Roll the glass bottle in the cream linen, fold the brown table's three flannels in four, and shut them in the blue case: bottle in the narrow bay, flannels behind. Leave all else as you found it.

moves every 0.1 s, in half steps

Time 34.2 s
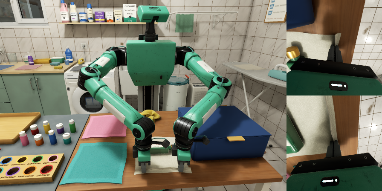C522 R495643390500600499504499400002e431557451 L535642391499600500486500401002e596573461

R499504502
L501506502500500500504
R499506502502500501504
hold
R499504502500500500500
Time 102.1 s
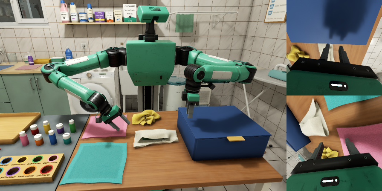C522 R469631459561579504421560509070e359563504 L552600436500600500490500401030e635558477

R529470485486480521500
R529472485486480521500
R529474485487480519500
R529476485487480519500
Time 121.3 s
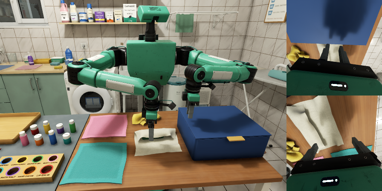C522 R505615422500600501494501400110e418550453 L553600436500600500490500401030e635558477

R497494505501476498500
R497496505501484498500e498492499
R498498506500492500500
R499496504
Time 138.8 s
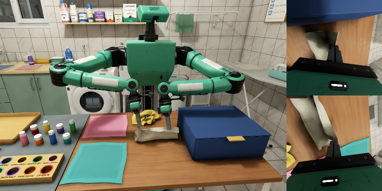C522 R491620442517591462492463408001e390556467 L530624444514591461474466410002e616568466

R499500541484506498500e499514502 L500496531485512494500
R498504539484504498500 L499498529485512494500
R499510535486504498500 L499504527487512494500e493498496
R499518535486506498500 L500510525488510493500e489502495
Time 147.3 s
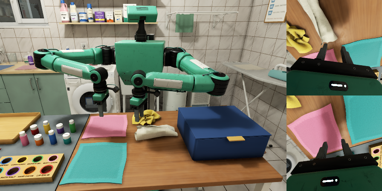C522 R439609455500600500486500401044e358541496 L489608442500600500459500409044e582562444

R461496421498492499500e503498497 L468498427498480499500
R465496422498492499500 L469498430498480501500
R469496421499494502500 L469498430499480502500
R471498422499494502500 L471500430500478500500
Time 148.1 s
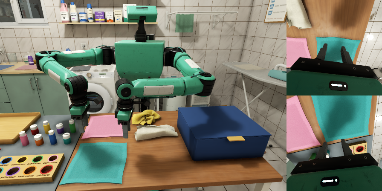C522 R425608419501600501497501400044e365543488 L476608411501600501489501401044e564560440

R484510421498496501500e546510459 L479508439498488501500
R488518422500494500500e550512460 L481518439498490499500
R488526420500494500500 L483526441498490499500
R491534419498496501500 L483534446498490501500
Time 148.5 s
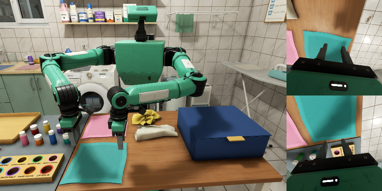C522 R422612401500600501502501400044e375546480 L471612397500600500498500400044e554561440

R494536424498496501500 L485536448498490501500
R497528441498496501500 L490528460498492499500
R498520462 L495518474498494499500
R501508482 L497508489
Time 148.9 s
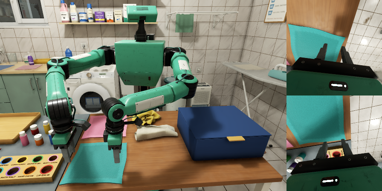C522 R420619387500600501504501400044e387551473 L468619387500600500504500400044e545563441

hold
R501498502
hold
hold
hold
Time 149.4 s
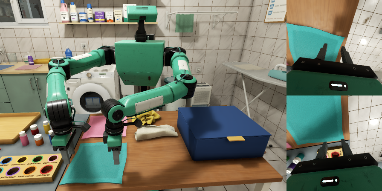C522 R420620386500600500504500400044e387551473 L468620387500600500504500400044e545563441

R499510502500498500500 L499508502
R498522499 L498520499
R497534497 L497532497
R495538497 L497540497
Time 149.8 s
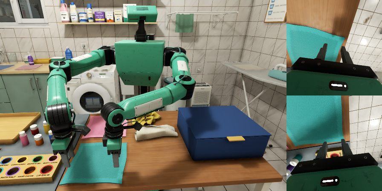C522 R419624385500600500505500400044e389554472 L467624386500600500505500400044e543565441

R494542498 L497542497
R494542498 L497540497
R495542497 L495538497
R495540497 L495538497
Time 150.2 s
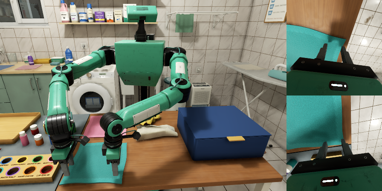C522 R418634384500600500505500400044e391559471 L466634385500600500505500400044e539569443

R496532499 L497532497
R498520501 L498518499
R499508502 L501508502
hold
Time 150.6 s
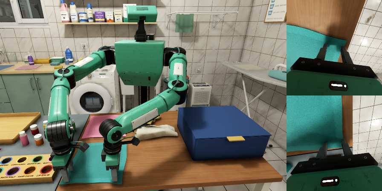C522 R417640383500600500505500400044e393563471 L465639384500600500505500400044e537572444

hold
hold
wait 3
R499494504
hold
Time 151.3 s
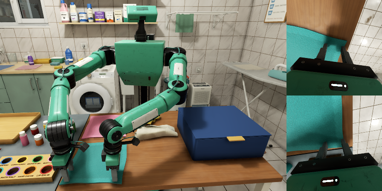C522 R417640383500600500505500400044e393562471 L465639384500600500505500400044e537572444

R501496502
hold
R503500503
R501506502 L501504502
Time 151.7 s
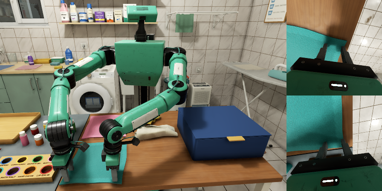C522 R417640383500600500505500400044e393563471 L465639384500600500505500400044e537572444

R501512502 L501512502
R501516504 L501514502
R501516504 L501512502
R499512502 L501510502
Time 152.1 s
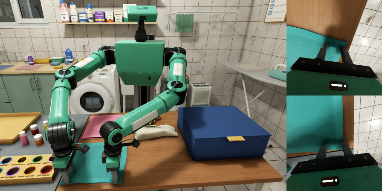C522 R417643383500600500505500400044e394564471 L465641384500600500505500400044e536573444

L501508502
R501508502 L501506502
hold
R499506504
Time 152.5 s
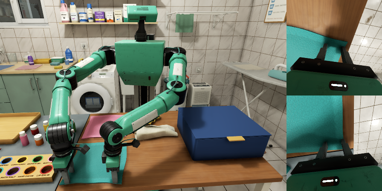C522 R417643383500600500505500400044e395564471 L465641384500600500505500400044e535573444

hold
hold
R501506502500500500493 L501504502500500500493
hold
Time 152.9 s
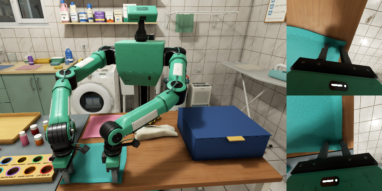C522 R417643383500600500505500400038e394564471 L465641384500600500504500400037e535573444

R501504504500500500493 L501504502500500500493
hold
R499504502500500500493 L501504502500500500493
hold
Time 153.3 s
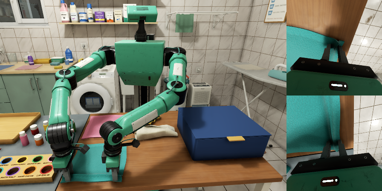C522 R417642383500600500505500400024e394564471 L465641384500600500504500400024e536573444

R501506504500500500493 L504504501500500500493
hold
R499504502500500500493 L501504502500500500493
hold
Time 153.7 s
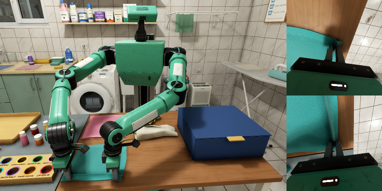C522 R417642383500600500505500400011e394564471 L465641384500600500504500400010e536573444

R501506502500500500497 L501506502500500500497
hold
R501504504500500500497 L503504503500500500497
hold
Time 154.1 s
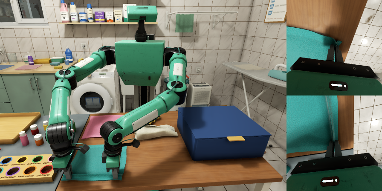C522 R417642383500600500505499400005e394564471 L465641384499600500504500400004e536573444

hold
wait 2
R501506502502500501504 L501504502501500498504
hold
R501504504
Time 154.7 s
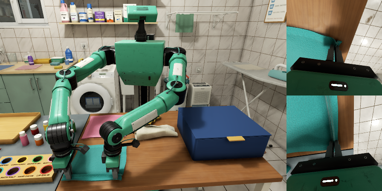C522 R417642383500600500505500400005e395564471 L465641384500600500504500400004e535573444

hold
L503506503
hold
hold
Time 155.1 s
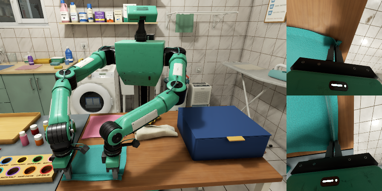C522 R417642383500600500505500400005e394564471 L465641384500600500504500400004e535573444

R500496506498500499500 L503496505
R501484511 L504484509498500499500
R500472515498502501500 L502474515496500499500
R501464519496502501500 L503466519494502500500
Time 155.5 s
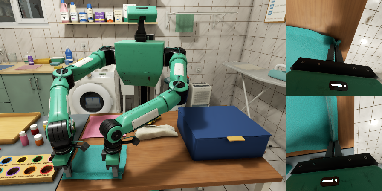C522 R417640385500600499504499400005e390562472 L465639385500600499504499400004e539572443

R502464523492500500500 L502464523492502500500
R501466525488500499500 L503466526490502499500
R501470527488500499500 L501470527488504499500
R502472532488500499500 L503474528488504497500
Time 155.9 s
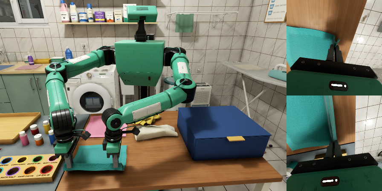C522 R417633390500600491504491401005e379557478 L465631390501600490502490400004e546569442

R501478533485500500500 L504480532486504496500
R502482532484500500500 L501484533484506498500
R501486533482500499500 L501484533484506498500
R503488536482500499500 L503486534482504497500
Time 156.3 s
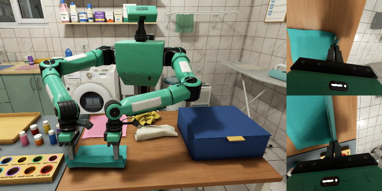C522 R417629397500598478504478402005e368554485 L465628397502598479498479402004e552567441

R502490538482500499500 L503492536482506497500
R503494536482500497500 L503496536482506497500
R503500534482500497500 L503500536482506497500
R501504535482500499500 L502504538482506497500e510544509
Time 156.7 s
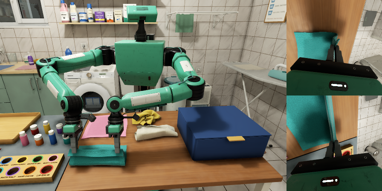C522 R418628405502594465504465406005e360553493 L466627405503594465494466406004e556566441

R503506536482500499500 L503508536482506497500e509582519
R503508536484500500500 L503510534482504497500e506582522
R503512534484500500500 L503512534484504498500e503566521
R501514533484500500500 L503514534484504498500e503560521
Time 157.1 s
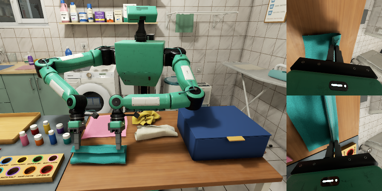C522 R418630412502588453504453412005e353556501 L466629412503589454490454412004e558582445

R502516532485500500500 L502518532484504498500e503554521
R503520528488500499500 L502522530486504498500e501548521
R504526524490500499500 L503526526490504499500e501544521
R503528519492500500500 L503528519492502498500e501536519
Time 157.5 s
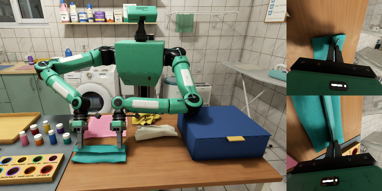C522 R418635418503583445503445417005e350560506 L466634418502583445487446417004e558593450

R502524515 L503526513e498526514
R501518511498500501500 L501520511498502499500e499520510
hold
R504500501498500499500 L505508505500500500500
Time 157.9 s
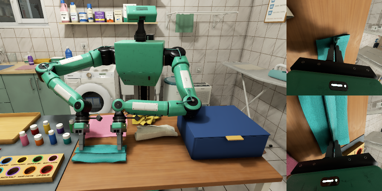C522 R418640421502582443503443418005e350563507 L466637420503582443486444419004e558596452

hold
hold
hold
hold
R505498497
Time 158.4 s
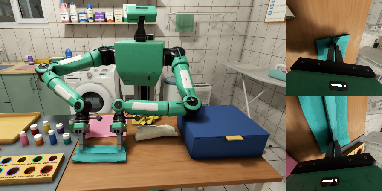C522 R418640420503582443503442418005e350563507 L466638420503582443486443419004e558597452

hold
R505496497
hold
hold
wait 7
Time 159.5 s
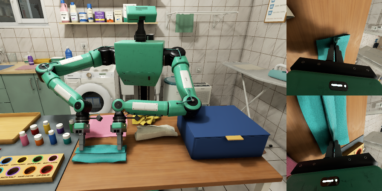C522 R418639420503582443503442418005e350563507 L466638420503582443486443419004e558597452

R501496502508500502519 L505504505508502500520
R503494505516500502500 L506504508516504500500
R505492505522500502500 L508502508523504498500
R504494507526500503500e516470473 L508502508528504497500
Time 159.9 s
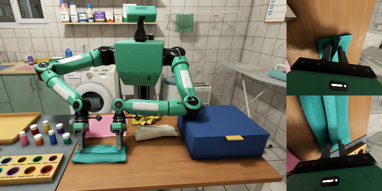C522 R418639421502587451504451413024e351560504 L466637421502587451484452414024e559596452

R503494511528500503500 L505502514531506500500
R502496515531498502500 L503502519531504502500
R500500523531500502500 L503502526531502500500
R501498527529500501500 L502500532531502500500
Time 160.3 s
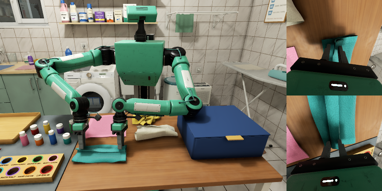C522 R418638424501596472504472404024e354555499 L467637424501596472481473406024e559596452

R501488525529502501500 L500492531531502502500
R501476521529504501500 L499482529529500501500
R502462517527504501500 L500468523529500501500
R503452513525504500500 L504454518527500501500
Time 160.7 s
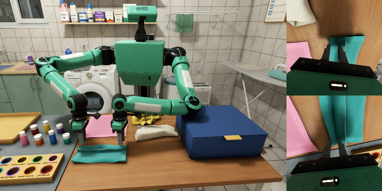C522 R418633429500600493502493400024e357552497 L467633429500600493480493402024e557596451

R507450506516508500500 L506452510516498500500
R506452500506512502500 L505454503
R507454496500514500500 L504454499502496501500
R508454494500514500500 L505454495
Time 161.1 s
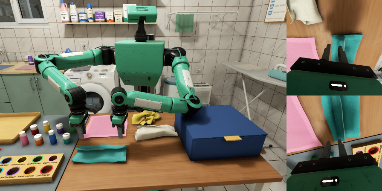C522 R419623429500600500494500400024e357548496 L468623430500600500482500402024e556592449

R507456489499514502500 L506458493500496500500
R510458486500512500500e514478487 L507458489500494500500e504464485
R512458480500512500500 L508460486e510448478
R513458476500512500500 L509462482500496500500e512446480
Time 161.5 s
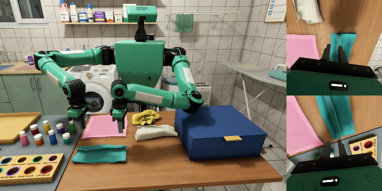C522 R421613426500600500484500401024e359543493 L469614428500600501485501401024e557584446

R510466480500510500500 L509470484e508458486
R507478488500508500500 L505480489500498500500e505470491
R505490495 L503490495e502484494
hold
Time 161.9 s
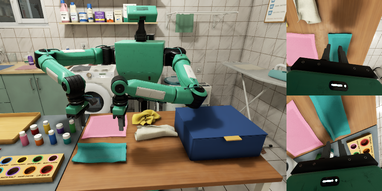C522 R422608422500600501479501402024e362540491 L470609425500600501487501401024e559577444

hold
L501498502
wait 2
R499500502
R499502504
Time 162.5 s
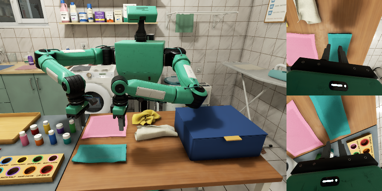C522 R422608422500600501479501402024e362541491 L470609425500600501487501401024e559577444

hold
hold
hold
R502498501499508502532 L509494505
